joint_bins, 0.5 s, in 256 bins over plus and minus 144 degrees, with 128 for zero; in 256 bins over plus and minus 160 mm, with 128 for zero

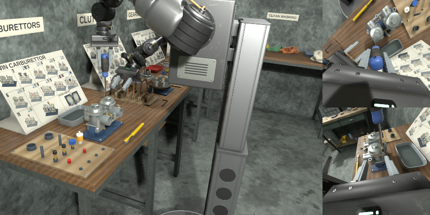R joints 62 59 -98 120 -12 8 -126, 417 -129 1008, 13 90 -42, 99 -15 0, 48. L joints 119 -12 -114 92 -61 29 -44, 452 -57 1132, -2 4 -100, 85 52 0, 33. Torso joints 852. Base. Camera -19 987 1428, 18 -90 -40, -97 -23 6

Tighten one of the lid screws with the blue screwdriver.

128 128 128 128 128 128 128 110 132 126 122 130 136 128 79 0 129 128 128 128
